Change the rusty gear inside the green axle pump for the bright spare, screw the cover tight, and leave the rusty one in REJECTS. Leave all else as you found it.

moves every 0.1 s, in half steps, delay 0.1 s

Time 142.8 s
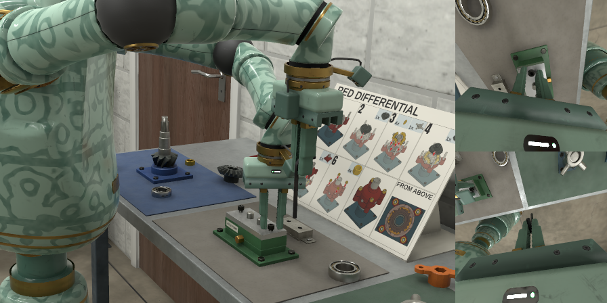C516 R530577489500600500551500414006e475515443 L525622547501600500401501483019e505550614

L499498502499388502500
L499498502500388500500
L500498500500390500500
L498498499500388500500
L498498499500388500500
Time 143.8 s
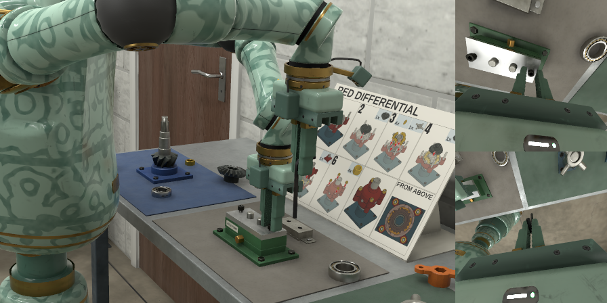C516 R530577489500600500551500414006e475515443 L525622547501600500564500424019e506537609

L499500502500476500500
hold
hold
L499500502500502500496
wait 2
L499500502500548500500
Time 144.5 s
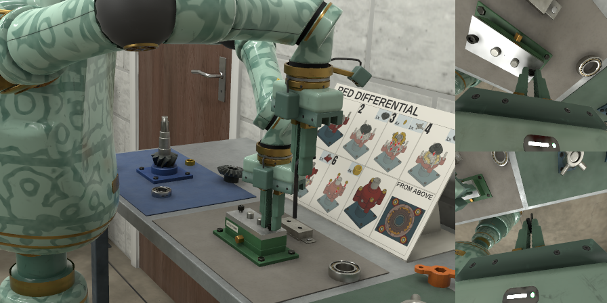C516 R530577489500600500551500414006e475515443 L525622547500600500578500437012e506535609

L499500502500598500500
L499498502500614500500
L500498500500616500500
L500498500500616500500
L500498500500616500500e499520508
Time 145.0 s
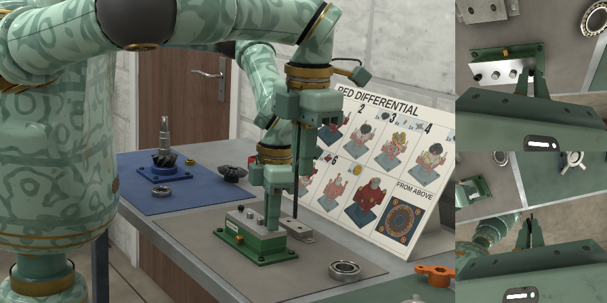C516 R530578489500600500551500414006e475515443 L525622547500600500510500400012e506541611

L500498500498614499500
L500498500498616499500
L500498500501616498500
L500498500501614498500
L500498500498614499500
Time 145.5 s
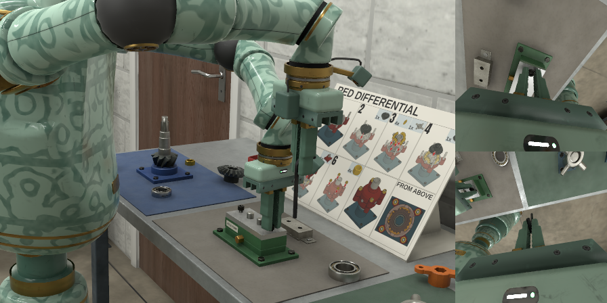C516 R530577489500600500551500414006e475515443 L525622547500600500416500446012e505548613

L500498500498616499500
L500498500498618499500
L500498500501616498500
L500498500501616498500
L500498500499616497500e497512501
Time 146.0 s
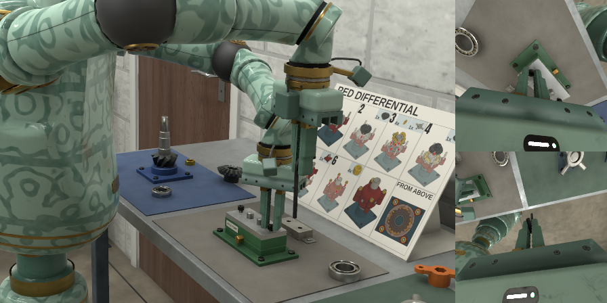C516 R530577489500600500551500414006e475515443 L525622547500600500413500550012e504554615

L500498500498616499500
L500498500500616500500
L500498500501616498500
L500498500499614497500
L500498500498616499500
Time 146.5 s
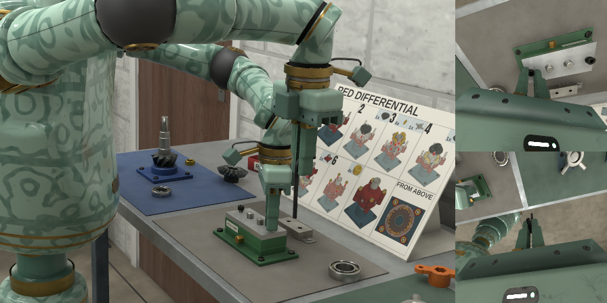C516 R530577489500600500551500414006e475515443 L525622547500600500505500600012e503558615

L500498500500616500500
L500498500500616500500
L500498500498616499500
L500498500498614499500
L500498500498608499500
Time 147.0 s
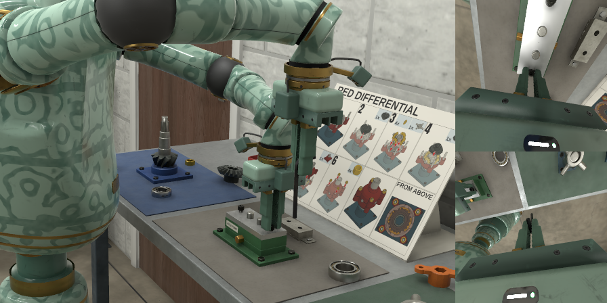C516 R530577489500600500551500414006e475515443 L525622547500600500591500541012e502563615

L500498500501568498500
L500498500501524498500
hold
hold
L500498500500452500510
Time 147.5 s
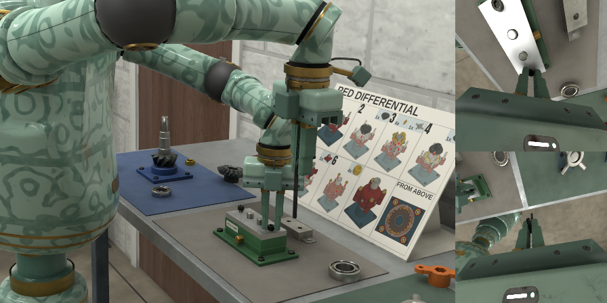C516 R530577489500600500551500414006e475515443 L525622547500600500600500490012e501566614

L500498500500404500507
L500498500500388500500
L498500499500386500500
L497500501500388500500
L497500501499388502500
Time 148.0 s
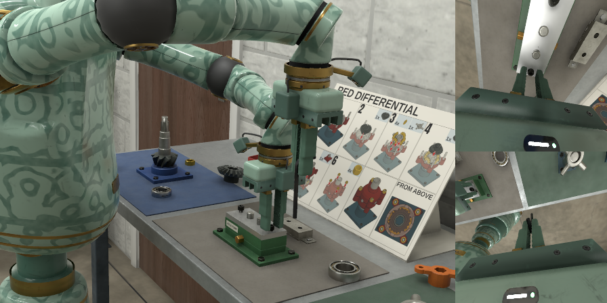C516 R530577489500600500551500414006e475515443 L525622547500600500578500563019e502562615

L500498500499388502500
L500498500500386500500
L498500499500386500500
L497500501500388500500
L499498502502388501500
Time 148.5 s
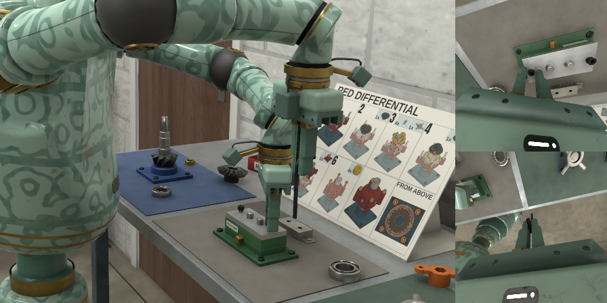C516 R530577489500600500551500414006e475515443 L525622547500600500482500598019e503558615

L500498500501388503500
L498500499500388500500
L498498499500388500500e505474498
L498498499500386500500
L500498500500386500500
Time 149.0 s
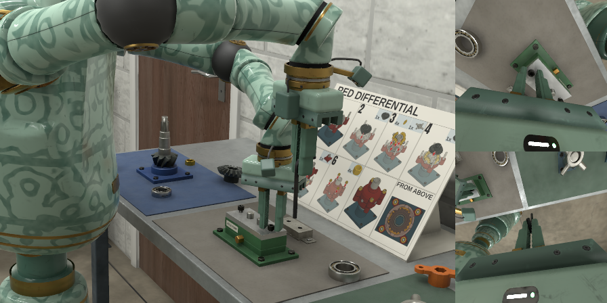C516 R530577489500600500551500414006e475515443 L525622547500600500405500533019e505553614

L499500502499386502500
L499500502499388502500
L499500502500388500500
L498498499500388500500
L498498499500386500500
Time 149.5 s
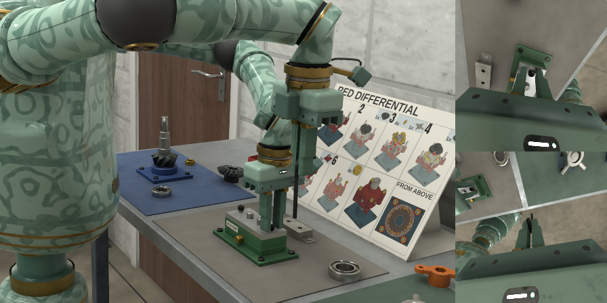C516 R530577489500600500551500414006e475515443 L525622547500600500426500433019e505547613

L500498500500386500500
L499498502499388502500e502470488
L497500501499388502500
L497498501500386500500
L498498499500396500490
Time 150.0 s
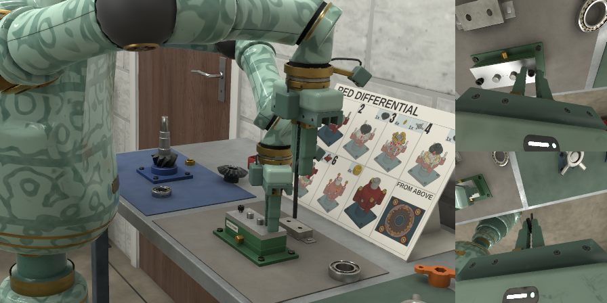C516 R530577489500600500551500414006e475515443 L525622547500600500523500403019e506540611

L500498500500436500500
L499500502500478500500
L499500502500496500500
L499500502500500500496
hold
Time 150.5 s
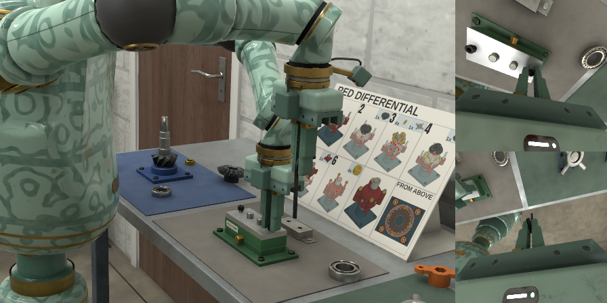C516 R530577489500600500551500414006e475515443 L525622547500600500568500426012e506536609

hold
L499500502500550500500
L500500500500600500500
L500500500500618500500
L500500500500620500500
L500500500500618500500
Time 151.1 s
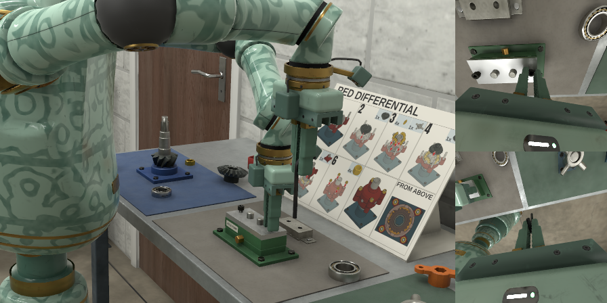C516 R530577489500600500551500414006e475515443 L525622547500600500515500401012e506541611

L500500500500618500500
L500500500498620499500
L500498500498618499500
L500498500499618497500e498516506
L500498500501620498500
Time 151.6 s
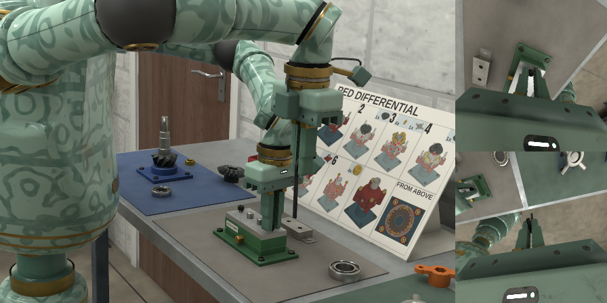C516 R530577489500600500551500414006e475515443 L525622547500600500418500443012e505548614

L500498500501618498500
L500498500500618500500
L500498500498620499500
L500498500498618499500
L500498500499618497500
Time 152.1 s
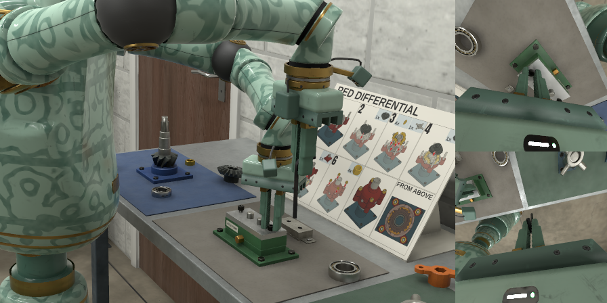C516 R530577489500600500551500414006e475515443 L525622547500600500413500550012e504554615

L500498500501620498500
L500498500501618498500
L500498500498618499500
L500498500498620499500
L500498500498620499500
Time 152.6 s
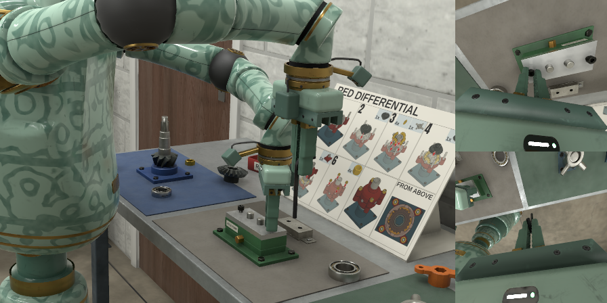C516 R530577489500600500551500414006e475515443 L525622547500600500507500600012e503559615

L500498500501620498500
L500498500501620498500
L500498500498618499500
L500498500498610499500
L500498500500570500500
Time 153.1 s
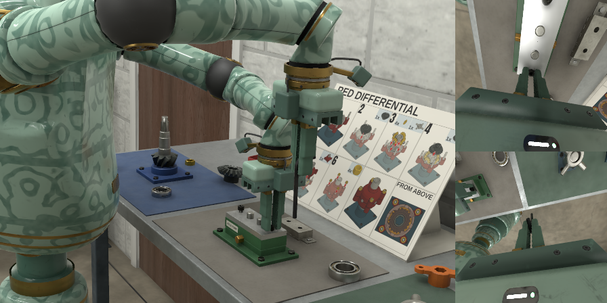C516 R530577489500600500551500414006e475515443 L525623547500600500593500537012e501564615

L500498500500524500500
hold
hold
L500498500500452500510
L500498500500406500507
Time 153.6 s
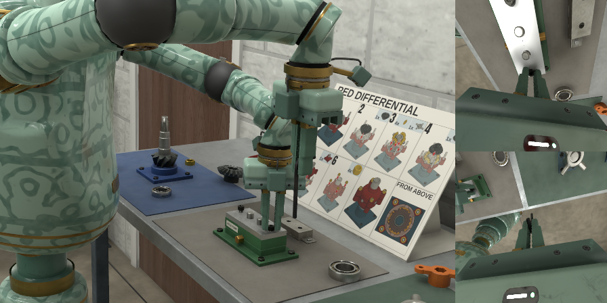C516 R530577489500600500551500414006e475515443 L525623547499600500600501506012e501566615

L500500500500390500500
L498500499500390500500
L498500499500390500500
L499498502500390500500
L497498501499388502500e508476501
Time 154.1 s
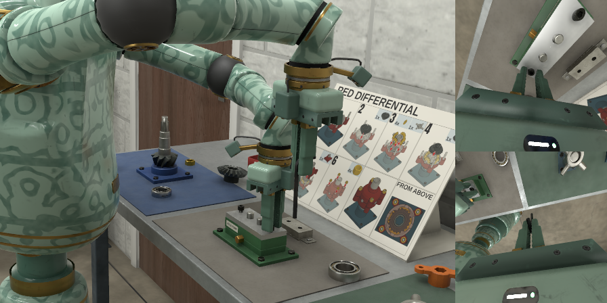C516 R530577489500600500551500414006e475515443 L525622547500600500552500585019e502562615

L498498499499390502500
L500500500502390501500
L499500502502392501500
L497498501500392500500
L498498499500390500500
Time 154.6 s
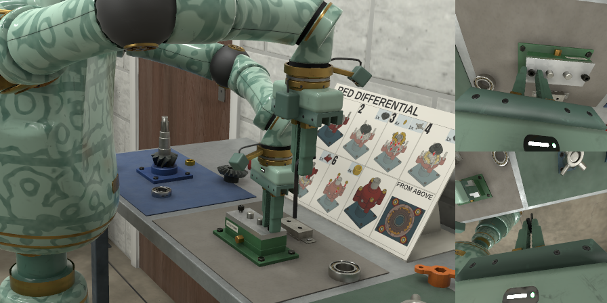C516 R530577489500600500551500414006e475515443 L525623547500600500452500588019e504556615

L500500500499390502500
L500500500499390502500
L497498501500390500500
L498498499500390500500
L498500499500390500500
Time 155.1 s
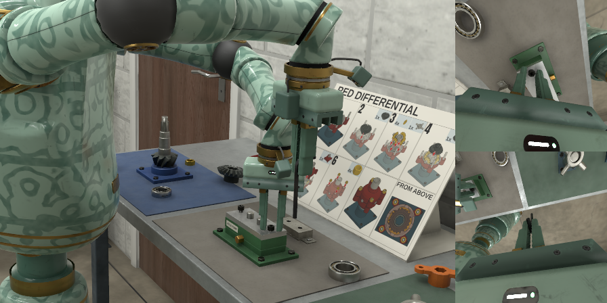C516 R530577489500600500551500414006e475515443 L525622547500600500400500504019e505551614

L500498500502390501500
L499498502499390502500
L499498502499390502500
L497500501500390500500e504472491
L500500500500390500500
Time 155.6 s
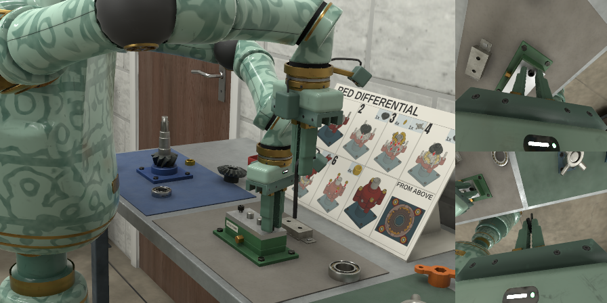C516 R530577489500600500551500414006e475515443 L525622547500600500446500416019e506546613

L498498499500390500500
L500498500500390500500
L497498501500390500500
L499498502500396500500
L497500501499436502500
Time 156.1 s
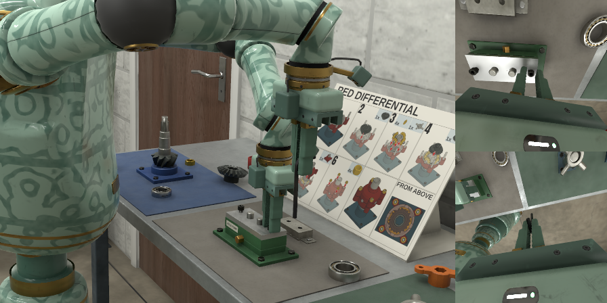C516 R530577489500600500551500414006e475515443 L525622547501600500545500411019e506539610

L500500500
L500500500500498500500
L498498499500500500490
hold
hold
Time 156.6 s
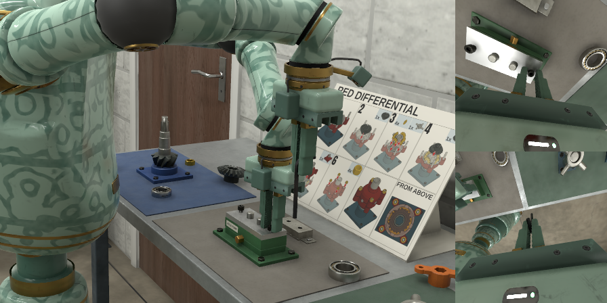C516 R530577489500600500551500414006e475515443 L525623547500600500568500427012e506537609

hold
L499498502500500500496
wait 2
L500498500500550500500
L498498499500600500500
L498498499498618499500
L498498499498618499500e499520508
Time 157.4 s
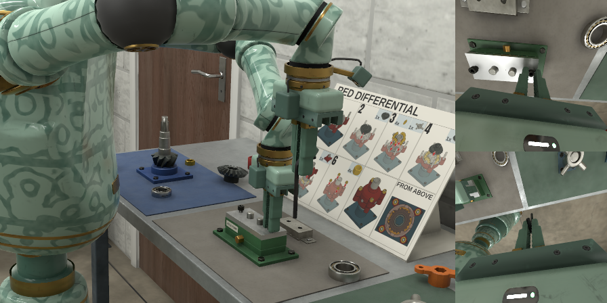C516 R530577489500600500551500414006e475515443 L525623547500600500527500404012e506540610

L500498500500620500500
L500498500500618500500
L500498500498620499500
L500498500498618499500
L500498500499620497500
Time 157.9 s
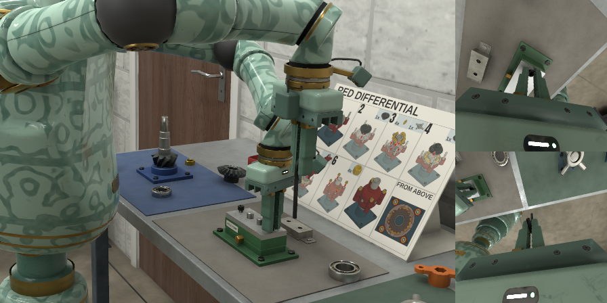C516 R530578489500600500551500414006e475515443 L525623547500600500425500434012e505547613

L500498500501618498500
L500498500501618498500
L500498500500618500500
L500498500498618499500
L500498500498618499500
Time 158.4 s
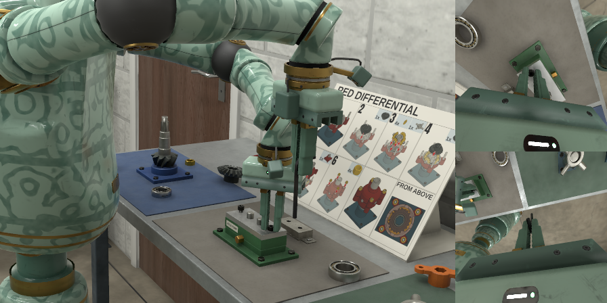C516 R530577489500600500551500414006e475515443 L525623547499600500408499539012e504553614

L500498500499620497500
L500498500499620497500
L500498500501618498500
L500498500500618500500
L500498500498620499500
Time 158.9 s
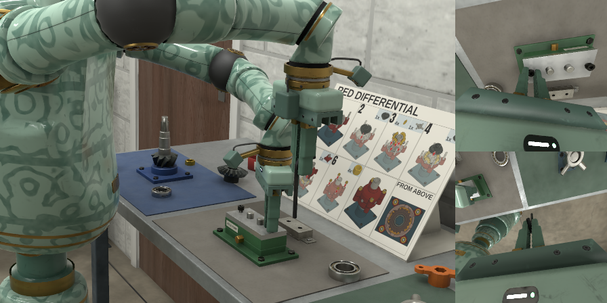C516 R530577489500600500551500414006e475515443 L525623547500600500496500600012e503559615

L500498500498618499500
L500498500499616497500
L500498500499620497500
L500498500500620500500
L500498500500610500500
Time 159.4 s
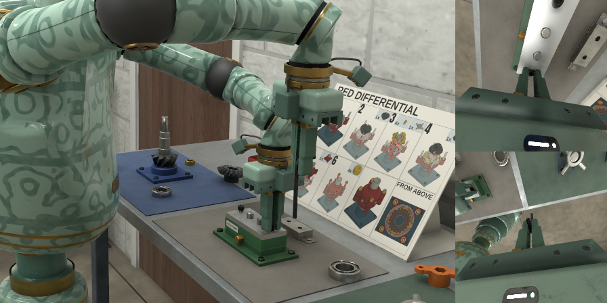C516 R530577489500600500551500414006e475515443 L525623547500600500588500548012e501564615

L500498500500570500500
L500498500498524499500
hold
hold
L500498500501498498510
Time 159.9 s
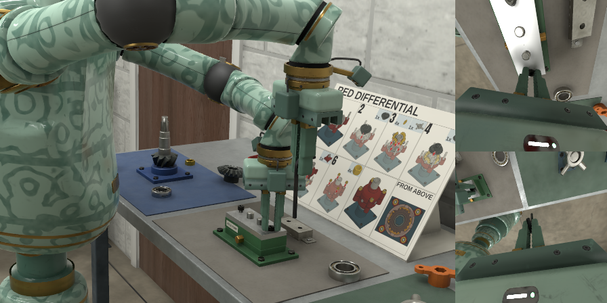C516 R530577489500600500551500414006e475515443 L525623547500600500600501507012e500566615

L500498500501498498507
L500498500500500500500
hold
L498498499
L498486499500498500500
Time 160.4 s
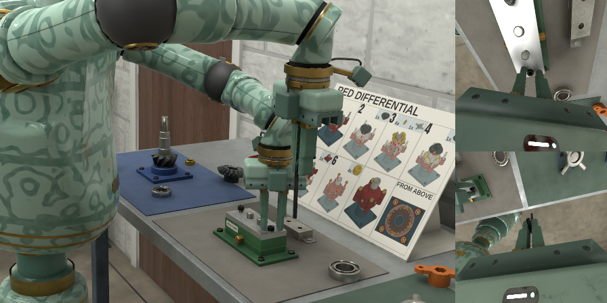C516 R530577489500600500551500414006e475515443 L525623547500600500600500507019e501566615

L497472501500490500500
L495472507500458500500
L491482514500422500500e513470518
L489490517502400501500
L489496517501394503500
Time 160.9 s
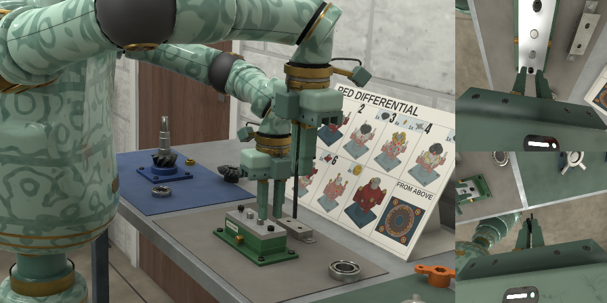C516 R530578489500600500551500414006e475515443 L524617549500600500588500547019e503561617

L489498517499390502500
L488498519500388500500
L488498519500388500500
L489498517500388500500
L489498517499390502500
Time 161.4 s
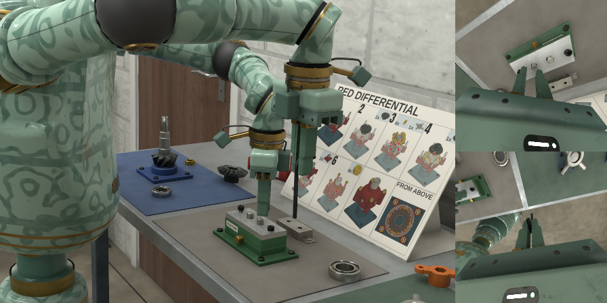C516 R530577489500600500551500414006e475515443 L521617553500600500505500600019e504554623

L489498517501388503500
L489498517502388501500
L489498517500390500500
L489498517499388502500
L488498519499388502500
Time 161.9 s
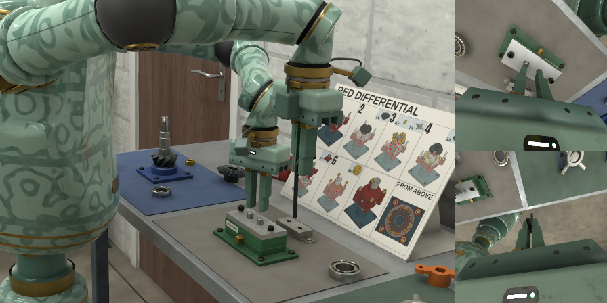C516 R530577489500600500551500414006e475515443 L518617558500600500416501553019e505548627

L488500519502388501500
L489500517502390501500
L490498515500388500500
L489498517500388500500
L488498519499388502500
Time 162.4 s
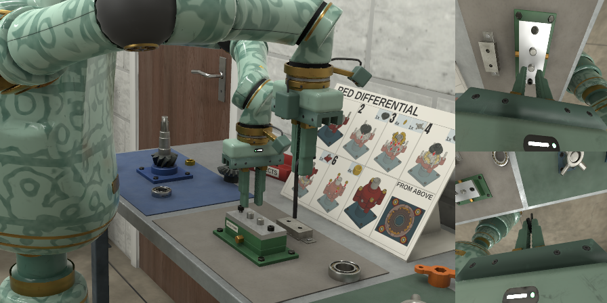C516 R530577489500600500551500414006e475515443 L516617563501600500412501453019e506540630

L488498519499390502500
L489498517500390500500
L487498517500388500500
L487498517500392500500
L490498515501398503500
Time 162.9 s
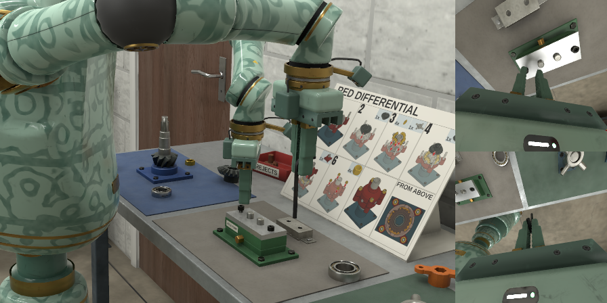C516 R530577489500600500551500414006e475515443 L513616567501600500498500400019e505532633

L493498512499420502500
L495498509500446500500
L496500505500474500500
L497500501500492500500
hold
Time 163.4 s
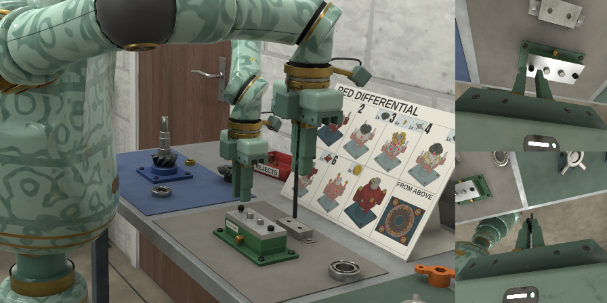C516 R530577489500600500551500414006e475515443 L511616570500600500550500413019e505527633

hold
L500502500500490500500
L500508500500478500500
L498518499500464500500
L498524499500452500500
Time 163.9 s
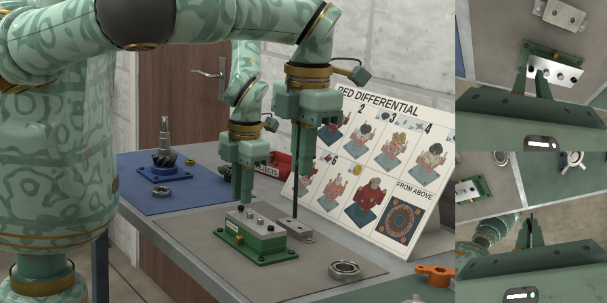C516 R530577489500600500551500414006e475515443 L511618570500600500559500419019e505527633

L500520500500458500500
L499512502500470500500
L498504499500486500500
L498500499500496500490
hold
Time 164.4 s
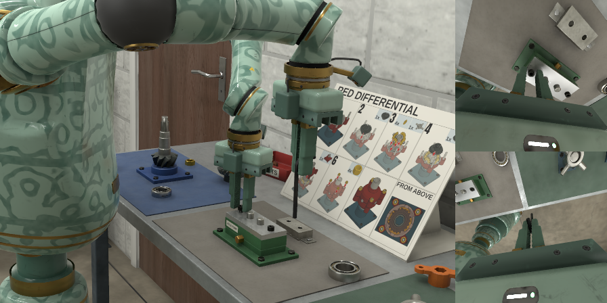C516 R530577489500600500551500414006e475515443 L511622570500600500579500439019e505528630

hold
hold
L499500502500508500496
L499500502500550500500
L500500500500594500500
L500500500500612500500
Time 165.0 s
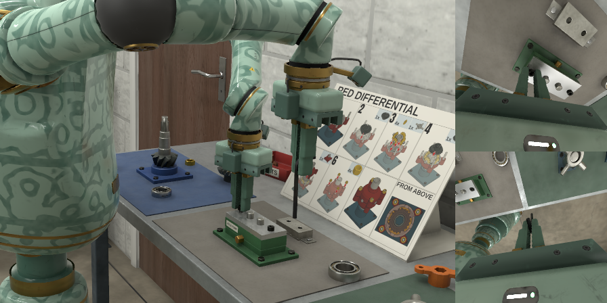C516 R530577489500600500551500414006e475515443 L511622570500600500569500428012e505529631

L500500500498614499500
L500500500498616499500
L500500500500618500500
L500500500501616498500
L500500500499616497500
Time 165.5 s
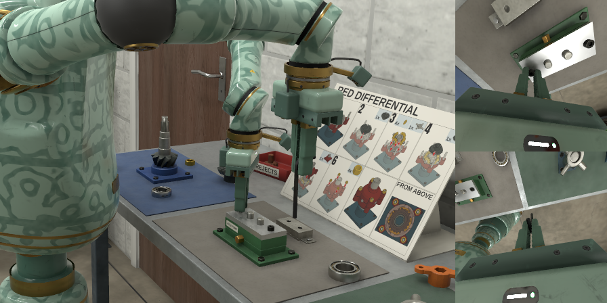C516 R530577489500600500551500414006e475515443 L511622570500600500469500405012e505535634

L500500500500616500500
L500498500500616500500
L500498500500614500500
L500498500500614500500
L500498500498614499500
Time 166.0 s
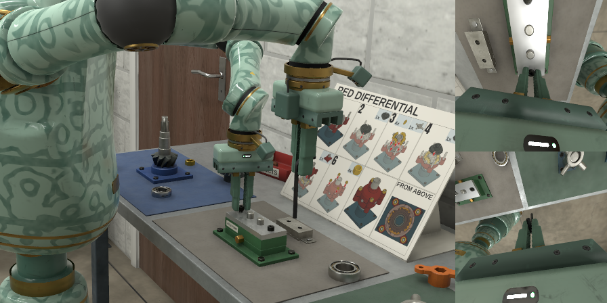C516 R530577489500600500551500414006e475515443 L511622570500600500401500485012e504541637

L500498500498616499500
L500498500499616497500
L500498500501618498500
L500498500500618500500
L498498499500616500500
